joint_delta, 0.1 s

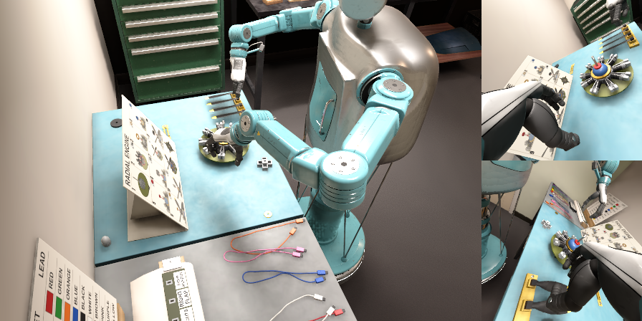R joints 26 62 -28 120 87 -68 -38, 375 -238 113, 0 -1 -100, 26 97 0, 21, tips 17 21 107, 17 71 107, 6 44 74. L joints 96 57 -100 122 65 -49 35, 456 163 173, 0 0 -100, -77 64 0, 62, tips 15 -8 124, 21 -85 125, 4 -86 125. Torso joints 335. Base. Camera 508 934 962, -8 -69 -72, -99 11 2

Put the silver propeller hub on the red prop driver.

R501500499502499499503501t500500500i500500500m500500500 L500502500502500501500501t500500500i500500500m500500500 B501499501
